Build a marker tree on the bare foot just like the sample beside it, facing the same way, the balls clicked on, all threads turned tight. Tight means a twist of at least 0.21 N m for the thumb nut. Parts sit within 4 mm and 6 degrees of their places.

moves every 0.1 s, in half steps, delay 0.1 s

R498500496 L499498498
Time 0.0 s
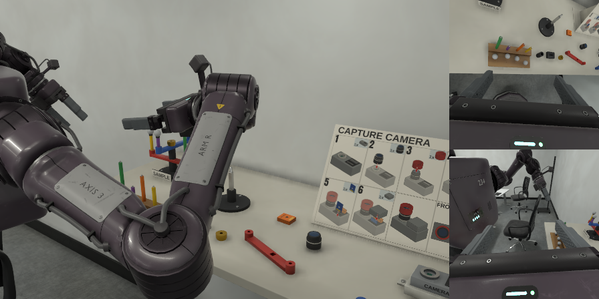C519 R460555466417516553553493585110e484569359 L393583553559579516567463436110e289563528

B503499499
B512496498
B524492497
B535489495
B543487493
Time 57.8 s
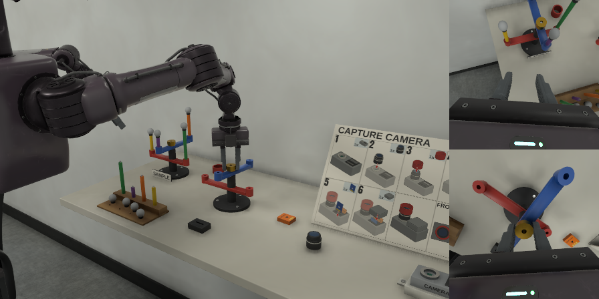C519 R502628572500600500599500485031e485539502 L406606626545585529554500416042e301542599

R500500496500608500500e495502507
R500500496500608500500e495500507
R499500494500610500500e496504509
R499500494500610500500e496504509
R499500494500608500500e496506509
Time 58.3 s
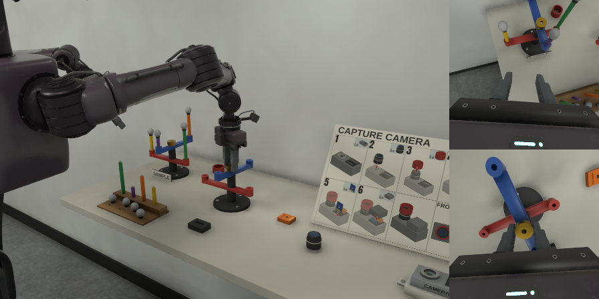C519 R502628572500600500536500407031e485538501 L406606626545585529554500416042e301542599

R500500496500608500500e496508509
R500500496500610500500e494502510
R500500496500610500500
R500500496500608500500e496506509
R500500496500608500500e494500510
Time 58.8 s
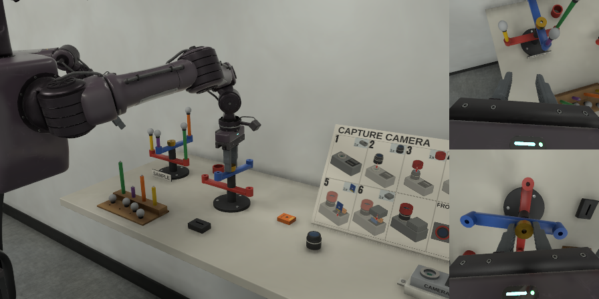C519 R502628572500600500438500422031e486539501 L406606626545585529554500416042e301542599

R500500496500608500500e494502510
R500500496500610500500e496506509
R500500496500610500500e496506509
R500500496500608500500e494500510
R500500496500608500500
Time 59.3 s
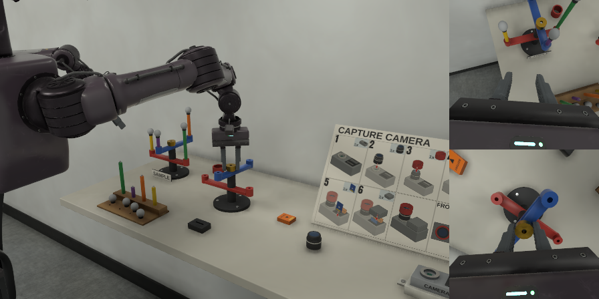C519 R502628572500600501401500514031e486539501 L406606626545585529554500416042e301542599

R500500496500610500500e496506509
R500500496500610500512
R500500496500608500500
R500500496501592502500
R500500496500516500500e494502510
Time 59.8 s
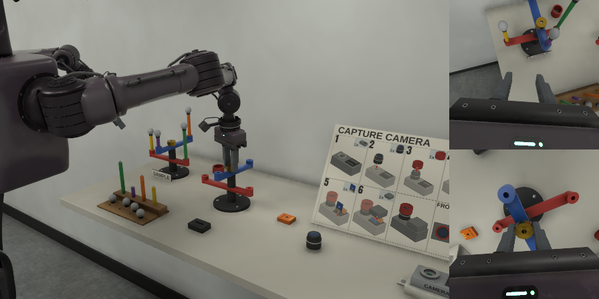C519 R502628571500600500452500588036e486541501 L406606626545585529554500416042e301542599

R498498496500434500500
R497496499500398500500
R498498496500392500500e489480513
R499498498501390502500
R498498496500390500500
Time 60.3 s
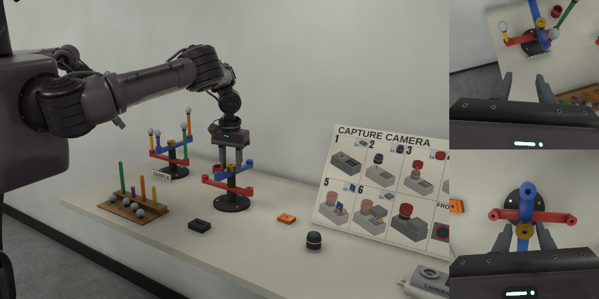C519 R502628571499600500404499528043e485537501 L406606626545585529554500416042e301542599

R498498496502392499500
R498498496500392500500
R500498496500392500500
R499498498500392500500e491496509
R499498498500392500500e496508509
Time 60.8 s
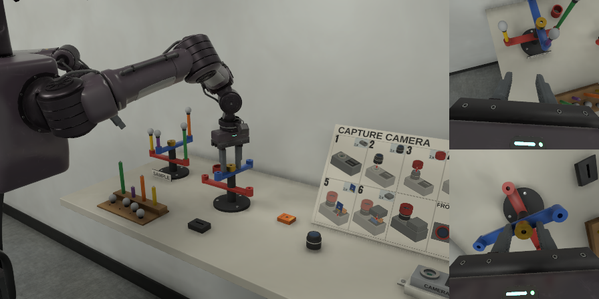C519 R502628571500600500427499432043e483533502 L406606626545585529554500416042e301542599

R501500497500390500500
R500500496500390500500e495502507
R498498496500392500500e498510505
R498498496500392500500e498510505
R500498496501392502500
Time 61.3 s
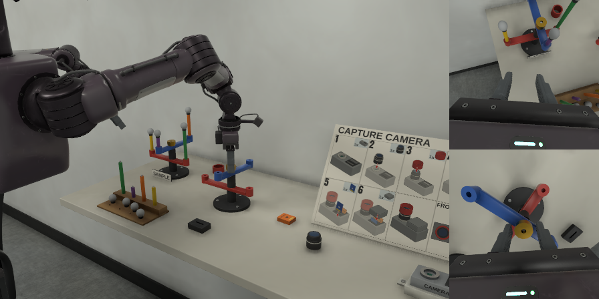C519 R502628571500600499523499403043e483533503 L406606626545585529554500416042e301542599

R500500496501392502500e495502507
R499498498502390499500e498508508
R501498497502392499500e498506505
R500498496500392500500e497504506
R500498496500392500500e497504506
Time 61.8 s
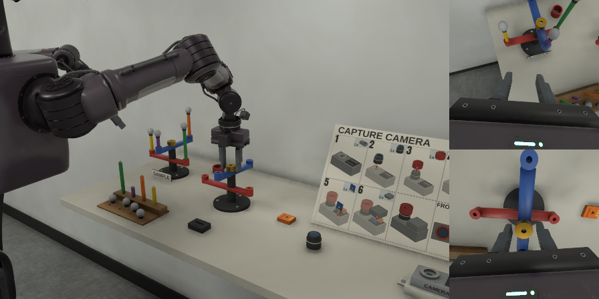C519 R502628571500600499596500471043e483533502 L406606626545585529554500416042e301543599

R499498498500392500500e497506506
R499498498500390500500e497506506
R498500496500390500500e497504506
R500500496500392500500e497502506
R501498497500392500460
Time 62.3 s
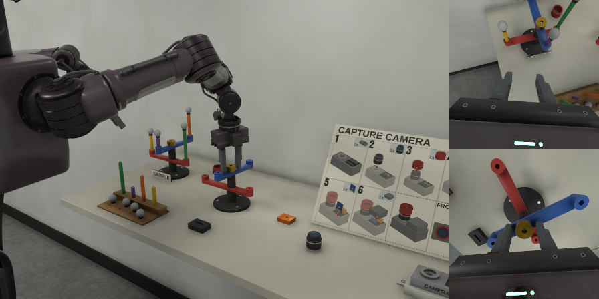C519 R502628571501600500573500568043e484533502 L406606626545585529554500416042e301542599

R499498498501392502460
R498498496501400502460
R498498496500438500500e493498508
R499498498500478500500
R500500496500496500468
